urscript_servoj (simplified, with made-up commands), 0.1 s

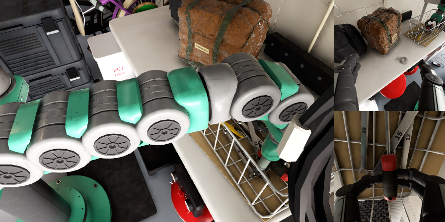R joints 10 27 -4 1 1 28 -22, 889 -261 802, 16 -1 -99, 92 36 14, 25, tips 0 -21 129, 12 21 130, -12 22 130. L joints 37 -1 25 35 -4 4 18, 538 328 1070, 78 -26 -57, -40 -91 -13, 126, tips 0 75 145, 12 -74 147, -12 -74 147. Camera 571 -488 1385, 10 64 -76, 97 -22 -5
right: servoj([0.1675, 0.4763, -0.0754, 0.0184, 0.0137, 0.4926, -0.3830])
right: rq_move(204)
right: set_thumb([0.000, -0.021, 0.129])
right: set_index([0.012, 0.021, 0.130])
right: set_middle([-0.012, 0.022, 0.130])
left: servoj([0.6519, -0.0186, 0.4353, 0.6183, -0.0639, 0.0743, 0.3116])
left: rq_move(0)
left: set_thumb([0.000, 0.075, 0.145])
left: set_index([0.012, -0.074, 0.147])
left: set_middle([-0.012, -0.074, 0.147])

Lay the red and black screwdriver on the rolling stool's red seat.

right: servoj([0.1656, 0.4604, -0.0755, 0.0153, 0.0236, 0.5096, -0.3888])
right: rq_move(233)
right: set_thumb([0.000, -0.012, 0.124])
right: set_index([0.012, 0.012, 0.127])
right: set_middle([-0.012, 0.012, 0.126])
